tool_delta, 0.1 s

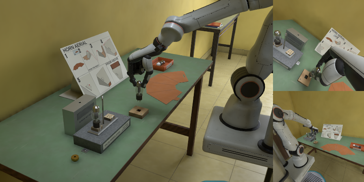R 22 508 1142, -1 100 0, -89 -1 46, 7, tips 19 47 176, 23 87 178, 9 63 94, -14 59 83, -30 58 75. Camera 667, 1 43 90, 100 -2 0

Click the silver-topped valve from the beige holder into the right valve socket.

R520506459501500500493t509541483i506462483m500501496r500501497l500501497
